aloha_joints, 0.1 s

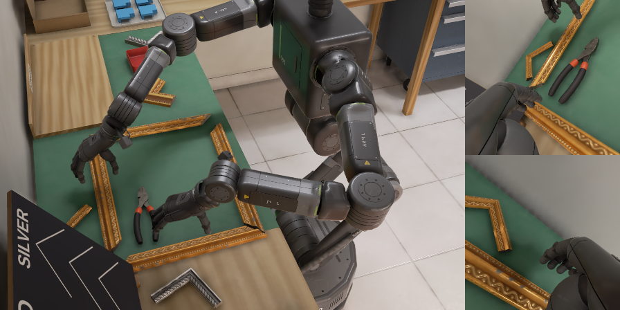R joints 86 -3 -101 48 60 -58 64, 650 48 57, 0 0 -100, 100 0 0, 76, tips 15 1 125, 21 92 126, 4 93 126, -13 92 122, -27 92 108. L joints 52 72 -51 105 81 -57 -2, 473 340 107, 0 0 -100, -87 50 0, 96, tips 15 12 123, 21 -106 124, 4 -107 125, -12 -107 122, -28 -104 102. Torso joints 316. Base. Camera 603 1154 1109, -22 -70 -69, -95 30 0
[0.915, 1.263, -0.886, 1.837, 1.411, -1.002, -0.029, 1.00, 0.015, 0.012, 0.123, 0.021, -0.106, 0.124, 0.004, -0.107, 0.125, -0.012, -0.107, 0.122, -0.028, -0.104, 0.102, 1.507, -0.049, -1.768, 0.840, 1.050, -1.006, 1.114, 0.80, 0.015, 0.001, 0.125, 0.021, 0.092, 0.126, 0.004, 0.093, 0.126, -0.013, 0.092, 0.122, -0.027, 0.092, 0.108, 0.316, 0.000, 0.000, 0.000]

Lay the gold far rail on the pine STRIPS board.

[0.914, 1.262, -0.887, 1.836, 1.410, -1.001, -0.030, 1.00, 0.015, 0.012, 0.122, 0.021, -0.106, 0.124, 0.004, -0.107, 0.125, -0.012, -0.107, 0.122, -0.028, -0.105, 0.102, 1.447, -0.061, -1.712, 0.809, 0.975, -1.006, 1.102, 0.76, 0.015, 0.003, 0.125, 0.021, 0.090, 0.126, 0.004, 0.090, 0.126, -0.013, 0.089, 0.122, -0.027, 0.087, 0.109, 0.317, 0.000, 0.000, 0.000]
